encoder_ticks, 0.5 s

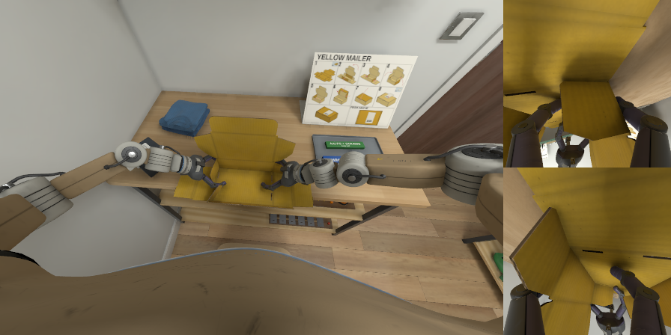R joints 68 27 -111 93 -10 -17 -33, 424 -29 29, 35 62 -70, -94 27 -23, 70, tips 0 -42 147, 0 44 148. L joints 34 42 -54 92 -45 -8 -65, 418 152 26, 29 -65 -70, 96 21 21, 74, tips 0 47 146, 0 -44 145. Torso joints 545. Base. Head 5 57. Camera 86 7 601, 54 5 -84, 8 -100 0
2820,2356,782,3107,1929,1854,1675,70,0,-42,147,0,44,148,2436,2529,1439,3091,1538,1955,1305,74,0,47,146,0,-44,145,545,0,0,2048,2103,2701

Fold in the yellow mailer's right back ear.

2830,2435,831,3071,1867,2044,1801,4,0,-11,139,0,-3,133,2422,2527,1434,3092,1559,1940,1288,80,0,45,146,0,-52,148,545,0,0,2048,2103,2700
